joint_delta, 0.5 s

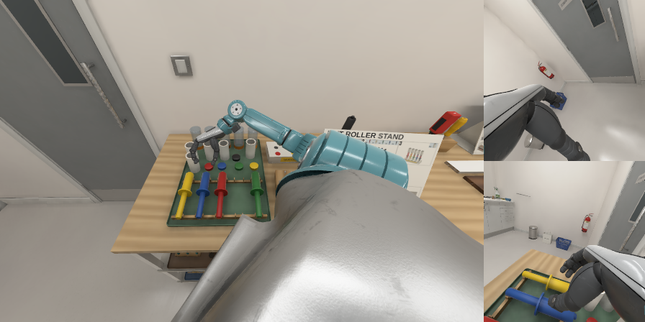R joints 9 54 5 94 97 -73 -19, 421 -355 181, -14 49 -86, 89 44 11, 48, tips 15 16 125, 21 78 126, 4 78 126. L joints 104 56 -50 98 78 -109 35, 458 334 529, 0 0 -100, -100 0 0, 96, tips 15 12 123, 21 -106 124, 4 -106 125. Torso joints 420. Base. Head -58 46. Camera 78 -68 618, 37 -59 -72, -85 -53 0

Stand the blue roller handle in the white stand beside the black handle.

R544393434343511496295501t500501500i500499500m500500500 B500500500
